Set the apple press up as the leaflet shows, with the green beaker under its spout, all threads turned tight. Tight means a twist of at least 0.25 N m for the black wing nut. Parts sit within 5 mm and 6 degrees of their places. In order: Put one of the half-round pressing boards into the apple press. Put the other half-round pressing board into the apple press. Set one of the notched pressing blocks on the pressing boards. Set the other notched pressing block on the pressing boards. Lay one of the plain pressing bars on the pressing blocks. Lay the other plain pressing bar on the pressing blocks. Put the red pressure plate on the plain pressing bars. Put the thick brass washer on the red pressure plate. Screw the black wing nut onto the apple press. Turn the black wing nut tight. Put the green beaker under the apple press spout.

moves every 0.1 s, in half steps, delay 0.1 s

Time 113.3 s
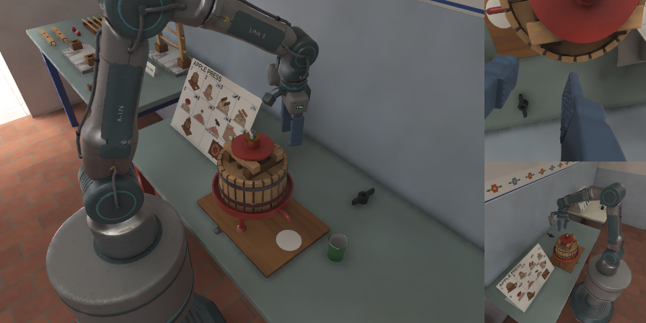C541 R525652451498599510475489596050e450546406

R593582509495484494500
R594582507497484497500
R593584508497486497500
R594582507495486496500
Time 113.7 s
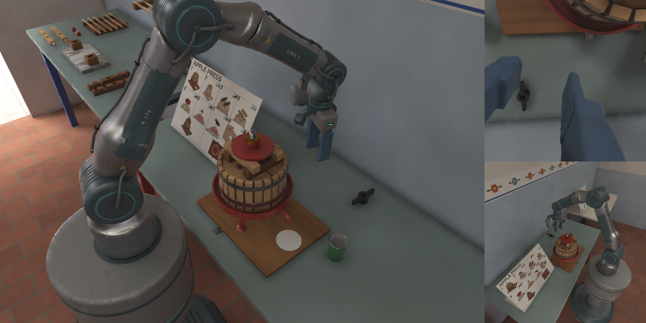C541 R544668453498600507464493593047e470557414

R594582509495486496500
R594582509495484496500
R594584507497484496500
R593584507497484496500
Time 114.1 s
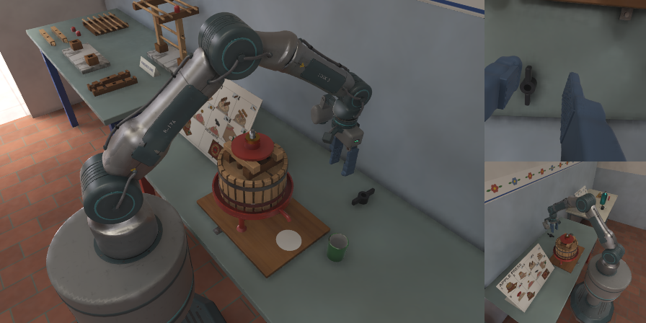C541 R566687455499600503454497589047e492579421

R587582507497486496500
R581580508496488495500
R558568505498490496500
R534552503
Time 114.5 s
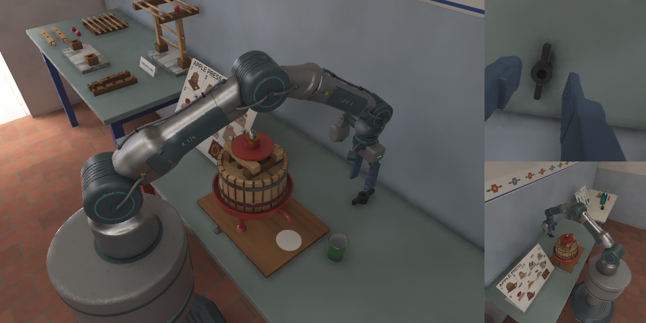C541 R582702456499600501446499584047e502597423

R513524502499498497500
R503506502
hold
hold
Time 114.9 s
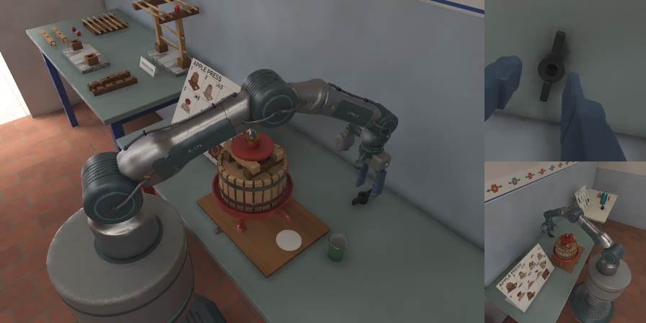C541 R587709457500600500444500583047e506605425

hold
R497516501
R496534502
R494552501
